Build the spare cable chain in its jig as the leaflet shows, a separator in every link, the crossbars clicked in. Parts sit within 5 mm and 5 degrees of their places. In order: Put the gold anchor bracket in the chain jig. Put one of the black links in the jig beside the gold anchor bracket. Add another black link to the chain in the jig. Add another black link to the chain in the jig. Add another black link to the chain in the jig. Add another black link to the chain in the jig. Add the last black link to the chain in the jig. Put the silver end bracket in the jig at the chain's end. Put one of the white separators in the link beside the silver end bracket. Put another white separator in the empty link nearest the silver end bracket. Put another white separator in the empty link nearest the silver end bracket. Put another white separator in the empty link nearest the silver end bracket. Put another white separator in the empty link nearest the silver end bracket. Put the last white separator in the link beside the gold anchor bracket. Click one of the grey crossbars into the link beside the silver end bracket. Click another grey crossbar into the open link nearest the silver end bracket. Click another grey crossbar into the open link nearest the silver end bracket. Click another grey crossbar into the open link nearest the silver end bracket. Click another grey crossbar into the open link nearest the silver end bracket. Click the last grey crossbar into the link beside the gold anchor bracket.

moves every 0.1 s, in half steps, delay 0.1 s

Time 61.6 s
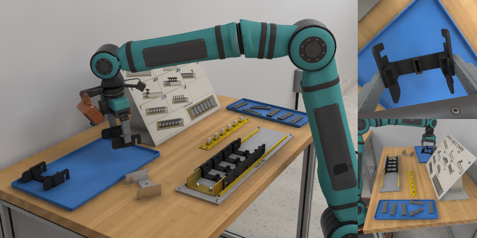C522 R456645580509599506550501413093

R635496466498606499500
R637496482500606500500
R638496496500606500500
R636496510500604500500
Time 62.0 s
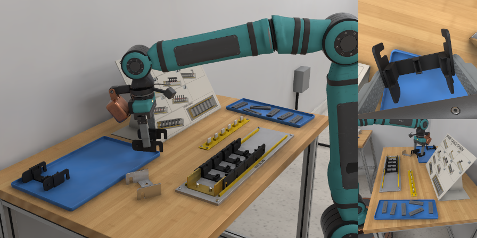C522 R481645573510599498482500402093

R634498522500604500500
R634498530500604500500
R633498536500604500500
R632496540501604499500
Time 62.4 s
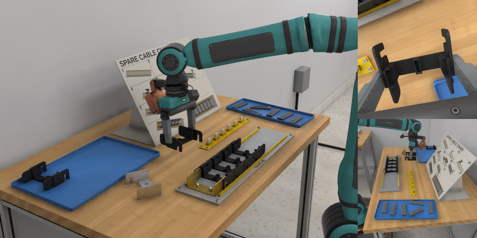C522 R504645576507599492428499431093

R628496543501604498500
R627496545501604498500
R629496545501604498500
R630498542500604498500
